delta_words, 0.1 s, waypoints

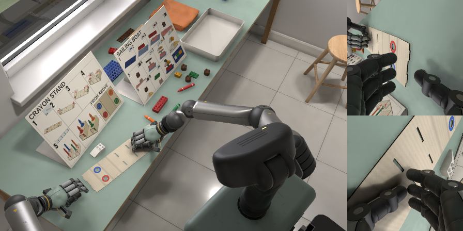R -116 1316 832, -70 70 -12, -69 -71 -11, 0, tips 0 -7 142, 23 11 147, 0 11 147, -23 11 147. L -323 1287 600, 58 58 57, -41 82 -41, 24, tips 0 22 145, 23 -20 146, 0 -20 146, -23 -20 146. Base. Camera 1336, 3 79 61, 100 -3 0

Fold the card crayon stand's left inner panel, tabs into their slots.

R down 9 near 1 ccw 1 open 9t500490505i500500500m500500500r500500500 L left 1 down 1 away 1 ccw 1 open 1t500500500i500500500m500500500r500500500 B500500500
